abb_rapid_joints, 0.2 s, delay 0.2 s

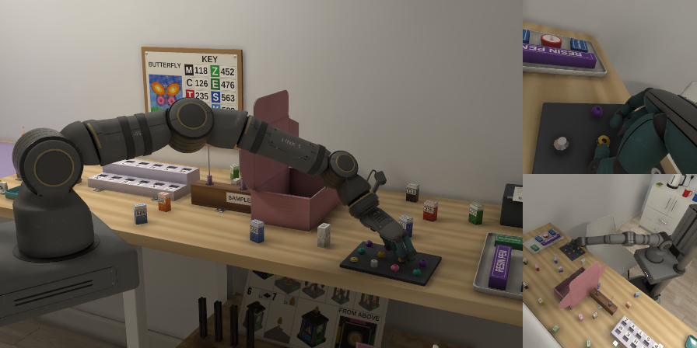R joints 3 76 -38 47 -4 39 105, 648 -296 19, 42 -8 -91, -19 -98 0, 14, tips 14 21 90, 14 58 91, 5 37 63. Torso joints 502. Base. Camera -170 -1005 498, 54 80 -28, 83 -56 -1
MoveAbsJ [3.2,75.5,-37.6,47.4,-3.7,38.8,105.1], vmax, fine, tool0;
g_MoveTo 14.3;
Set_thumb [13.8,20.6,90.4];
Set_index [14.1,58.5,91.4];
Set_middle [5.3,36.5,62.9];
Set_torso [502.2];
Set_base [0.0,0.0,0.0];

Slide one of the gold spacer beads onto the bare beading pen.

MoveAbsJ [3.7,77.4,-37.6,45.8,-3.6,38.7,105.8], vmax, fine, tool0;
g_MoveTo 14.4;
Set_thumb [13.8,20.9,89.7];
Set_index [13.5,58.6,91.3];
Set_middle [5.3,35.8,62.2];
Set_base [-0.1,0.0,0.0];
